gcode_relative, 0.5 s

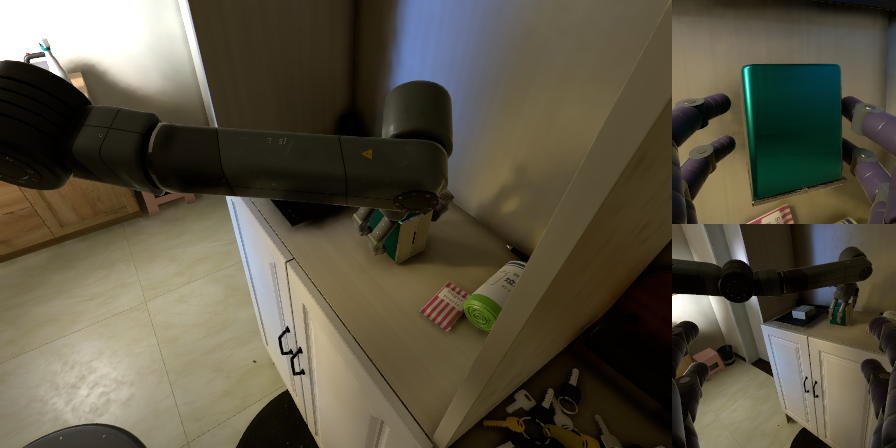R 533 -98 281, 2 100 -7, 99 -2 -14, 151, tips 22 -87 176, 22 87 176, -22 87 176, -22 -87 176. L 813 535 60, 1 40 -92, 73 62 28, 97, tips 22 58 176, 22 -58 176, -22 -58 176, -22 58 176. Camera 799 31 498, -16 72 -67, 98 21 0

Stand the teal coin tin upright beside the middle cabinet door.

T1 G91 G1 X0.0 Y-0.1 Z0.0
T2 G91 G1 X0.1 Y-0.1 Z0.0 A0.0 B0.0 C0.0 S86.3
T2 M100 (thumb) 0.0 -6.3 0.0
T2 M100 (index) 0.0 5.3 0.0
T2 M100 (middle) 0.0 5.3 0.0
T2 M100 (ring) 0.0 -5.3 0.0
